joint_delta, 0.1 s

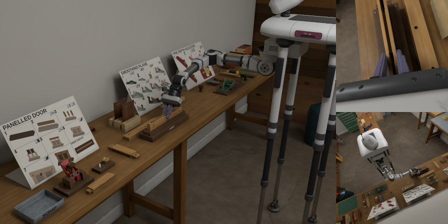R joints -4 93 -100 90 -89 40 4, 614 557 76, -1 65 -76, 100 -1 -2, 22. Torso joints 664. Base. Camera -451 2099 931, 51 -76 -41, -83 -56 0

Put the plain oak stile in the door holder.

R502497497501497496500478 B500500500
